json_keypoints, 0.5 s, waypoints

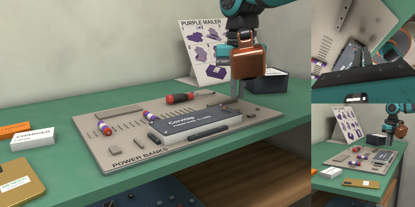R 426 -44 928, 0 0 -100, -71 -71 0, 7. Camera 25 431 1106, 82 -47 -32, -51 -86 -5
{"arm": {"points": [426.2, -43.5, 1048.4, 436.0, -34.0, 928.4, 416.8, -53.3, 928.4]}}

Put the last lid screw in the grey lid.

{"arm": {"points": [401.4, -22.8, 1033.4, 403.5, -13.0, 913.4, 398.7, -32.4, 913.4]}}
